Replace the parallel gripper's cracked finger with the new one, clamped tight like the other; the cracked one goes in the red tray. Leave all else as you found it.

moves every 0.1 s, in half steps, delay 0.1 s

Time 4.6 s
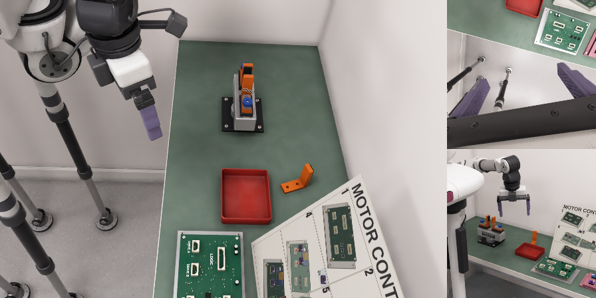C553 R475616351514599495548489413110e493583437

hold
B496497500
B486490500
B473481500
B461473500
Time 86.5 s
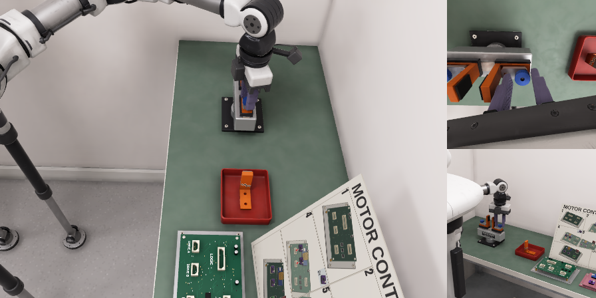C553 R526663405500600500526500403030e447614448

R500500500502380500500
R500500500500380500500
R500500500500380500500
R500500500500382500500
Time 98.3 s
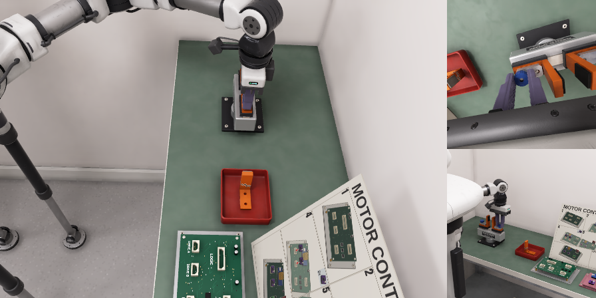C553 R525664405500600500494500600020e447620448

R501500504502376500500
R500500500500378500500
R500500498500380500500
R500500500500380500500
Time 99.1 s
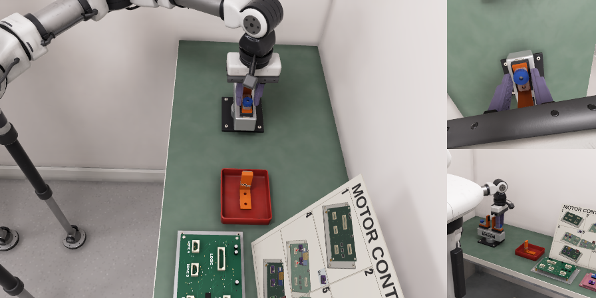C553 R526664405500600500400500494030e447619448

R500500498502380500500
R500500500500380498500e497500503
R500500500500380498500
R500500500500380500500
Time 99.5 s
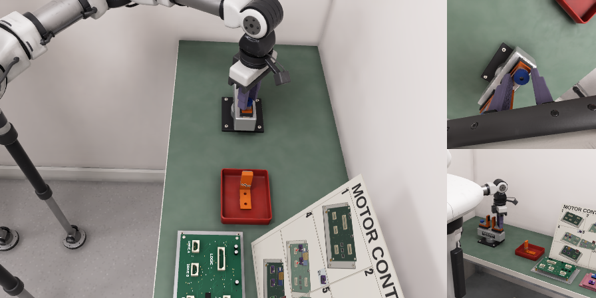C553 R526664405500600500446500416030e447617448

R500500500502380500500
R500500500502380500500
R500500500500380500500
R500498500500380500500e498494500
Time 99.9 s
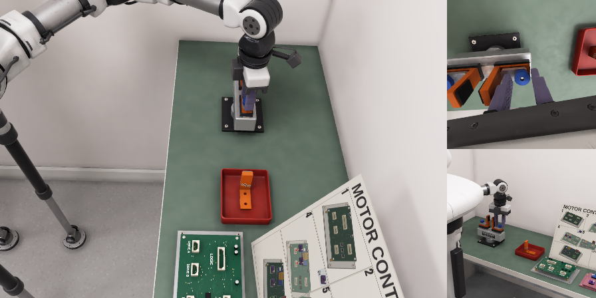C553 R525664405500600500516500401030e447615448

R500500500500380500500
R500500500502380500500
R500500500502380500500
R500500500502380500500e498496500
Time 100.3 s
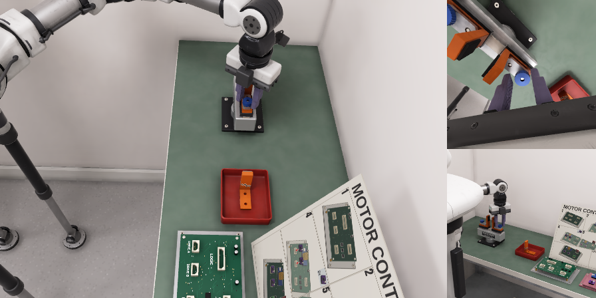C553 R526663405500600500589500454030e446614448

R500500500500382500500
R500500500500392500500
R500500500500408500484
R500500500500428500500
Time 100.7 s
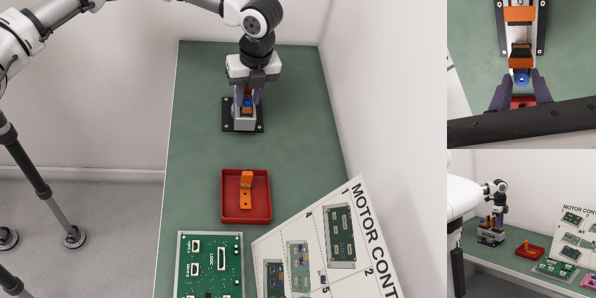C553 R525664405500600500595500530030e446612448

R500500500500448500500
R500500502500472500500
R500500500500490500500
hold
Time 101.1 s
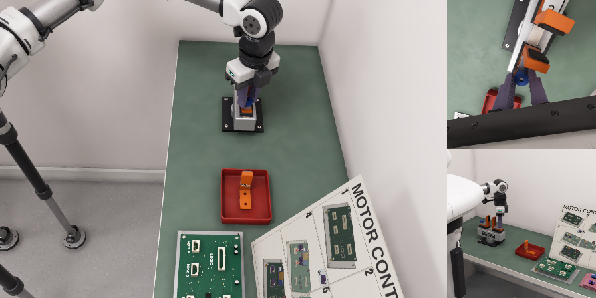C553 R525664405500600500582500558022e446611448

hold
hold
R500500502500500500490
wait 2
R500500500500522500500
R500500500500548500500
R500500500500582500500
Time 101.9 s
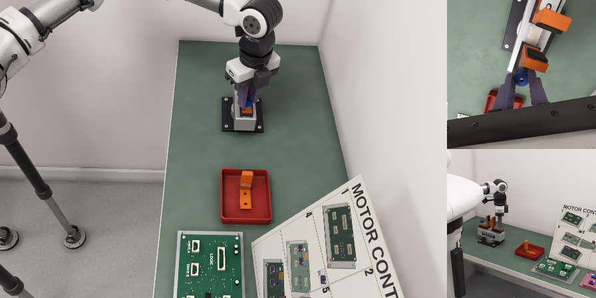C553 R525664405500600500587500550022e446611448

R500500500500604500500
R500500500500616500500
R500500500500620500500
R498500500498620500500
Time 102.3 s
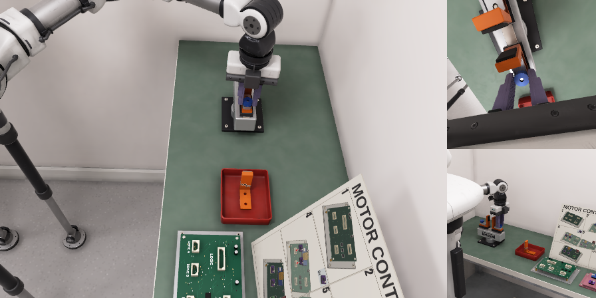C553 R526664405500600500600500492022e446612448

R498500500498620500500
R498500500498620500500
R498500500500620500500e500516502
R496500501500620500500
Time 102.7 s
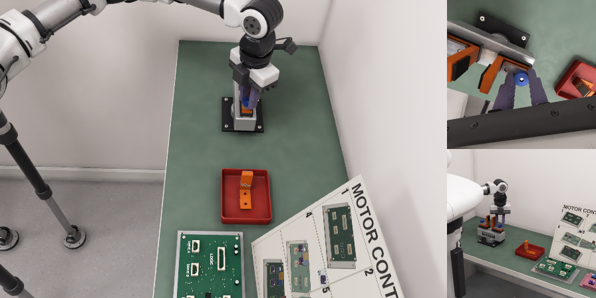C553 R526664405500600500552500415022e446614448

R496500501498620502500
R496500501498622502500
R497500503500620502500
R497500503500620500500
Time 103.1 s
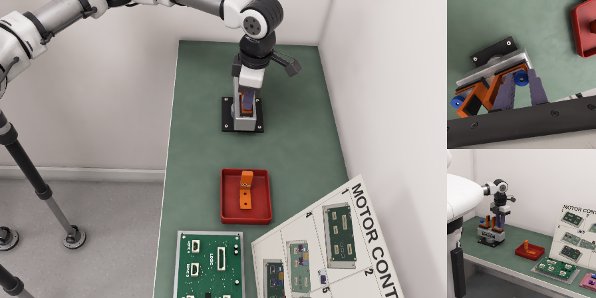C553 R526664405500600500472500404022e447616448

R497500503500620502500
R497500503500620502500
R497500505500620502500
R497500505500620502500
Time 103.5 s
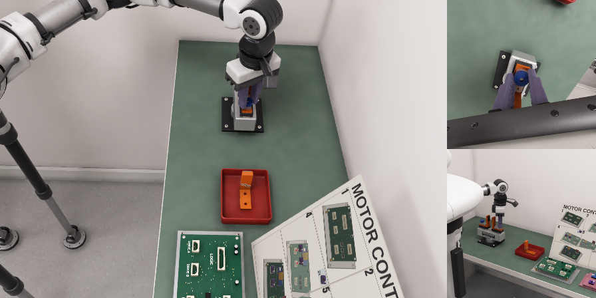C553 R526664405501600500410501456022e447617448

R497500505500620502500
R499500504500620502500e502512500
R499500504500620502500
R499500504500620502500
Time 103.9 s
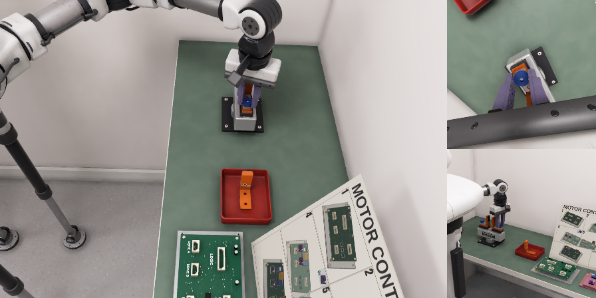C553 R526664405501600500404501527022e447619449

R499500504500620502500
R501500504500620502500
R501500504500618502500
R501500504500606500500
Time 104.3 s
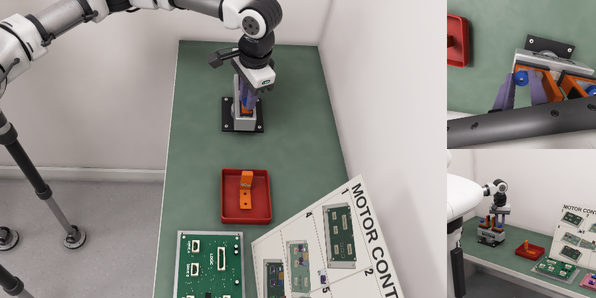C553 R525664405500600500465500594022e447620449

R501500504500592500510
R500500502500570500509
R500500502500548500500
R500500502500506500500
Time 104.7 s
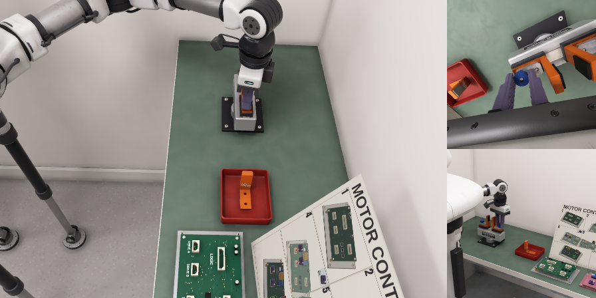C553 R525664405500600500523500597022e447620448

R500500502500466500500
R500500500500426500500
R502500500502400500500e498500500
R502500500502386500500
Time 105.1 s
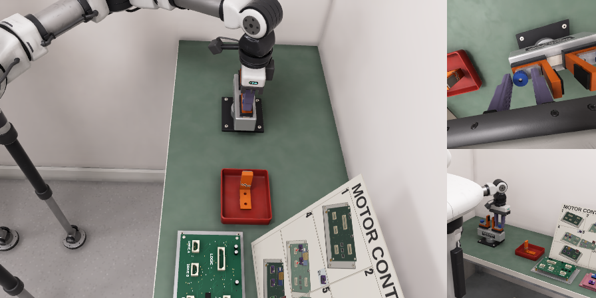C553 R525664405500600500494500600031e447620449

R500500500500384500500
R500500500500384500500
R500500500500384500500e500498500
R500500498502386500500
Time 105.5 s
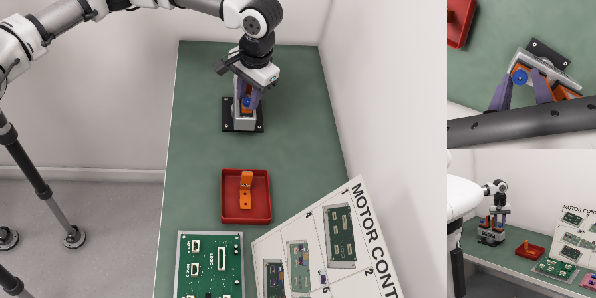C553 R526664405500600500424500565031e447619448

R500500500502386500500
R500500500502384500500
R500500500500384498500e497500503
R500500500500384498500
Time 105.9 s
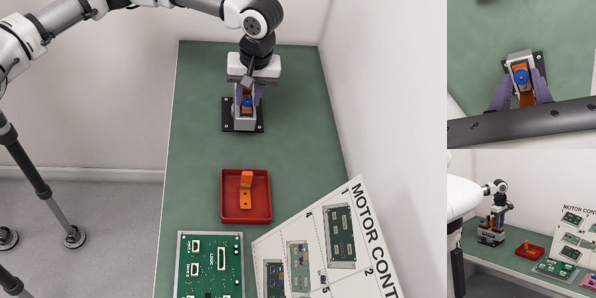C553 R526664405500600501400500501031e447618448

R500500500500384500500
R500500500500384500500
R500500498500384500500
R500500500502384500500e498496500
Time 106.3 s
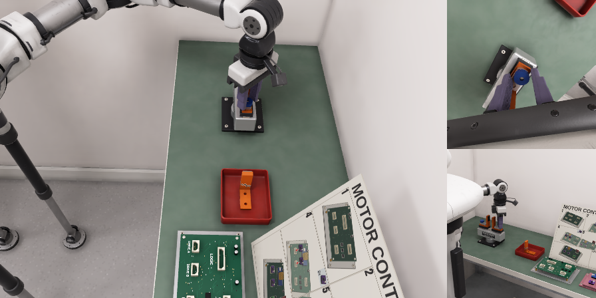C553 R526664405500600500438500422031e447617448

R500500500502384500500
R500500500500386500500
R500500500500386500500
R498500502500384500500e500494500
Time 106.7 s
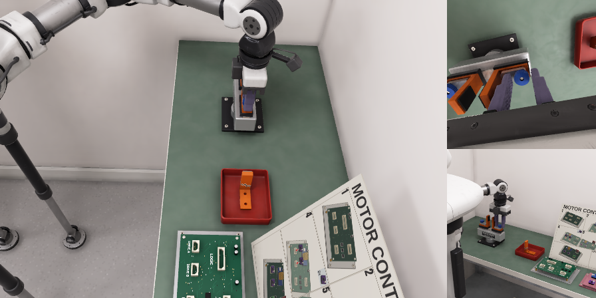C553 R526664405500600500512500401031e447616448

R500500500502386500500
R500500500502396500500
R500500500500412500481
R500500500500432500500
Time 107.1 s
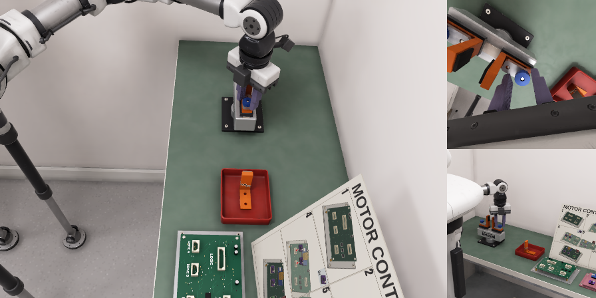C553 R525664405500600500577500436031e446614448

R500500500500450500500
R500500500500472500500
Re502504500
hold
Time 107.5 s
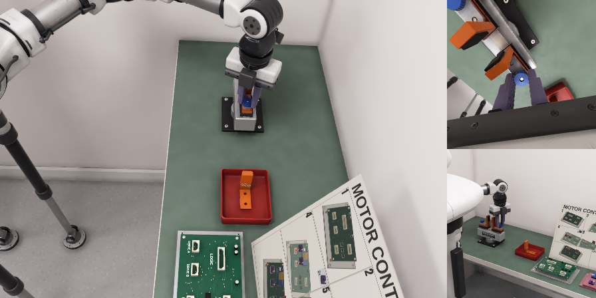C553 R526664405500600500592500462022e446613448

hold
hold
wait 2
R498500500500522500500
R500500500500548500500
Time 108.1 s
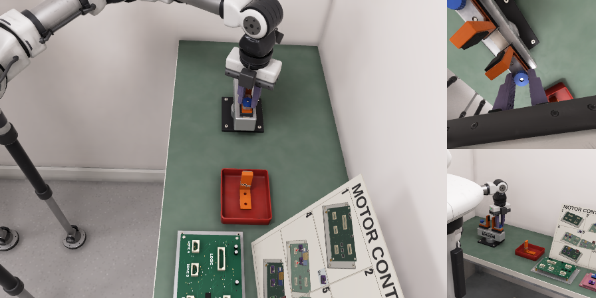C553 R526664405500600500592500461022e446614448

R500500500500580500500
R500500500500604500500
R498500500500616500500
R498500500500618500500
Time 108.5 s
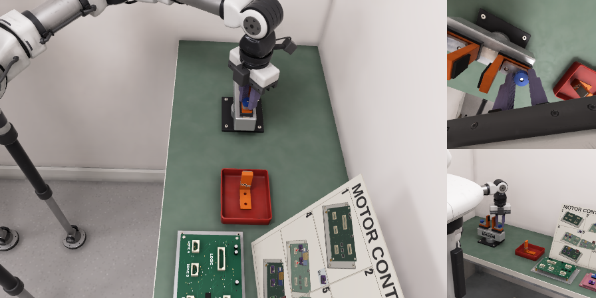C553 R526664405500600500556500417022e447615448

R498500500500618500500
R498500500500618500500
R498500500498618502500
R498500502498618502500e504516499
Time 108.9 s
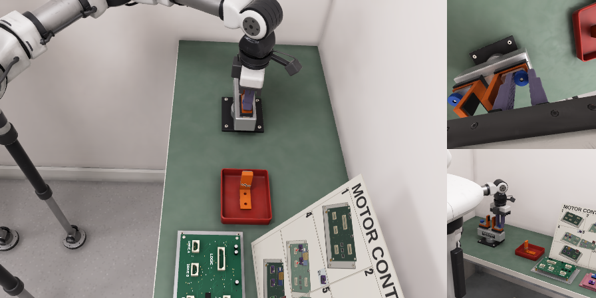C553 R526664405501600500488500401022e447616448

R498500502500618502500
R498500502500616500500
R498500502498606500500
R498500502500592500500
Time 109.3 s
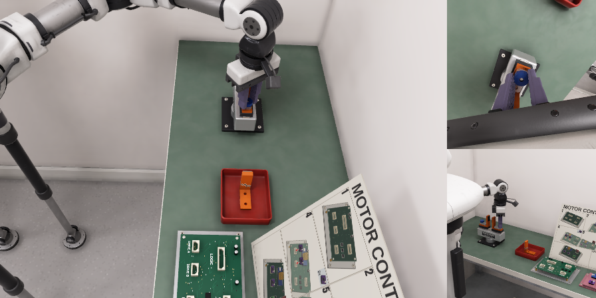C553 R526664405500600500419500441021e447618448

R498500502500570500500
R498500502500550502500
R498500502500528502500
hold
